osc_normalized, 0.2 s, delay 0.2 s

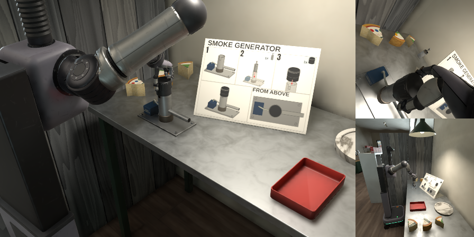R 449 -49 1010, 0 0 -100, 99 11 0, 68, tips 12 -1 104, 20 78 105, 5 80 105, -8 34 53. Base. Camera -402 -821 1563, 65 55 -52, 62 -79 -5

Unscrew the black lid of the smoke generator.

[0.000, 0.003, -0.005, -0.004, 0.012, -0.619, -0.64, 0.000, 0.000, 0.000, 0.000, 0.000, 0.000, 0.000, 0.000, 0.000, 0.000, 0.000, 0.000, 0.000, 0.000, 0.000]
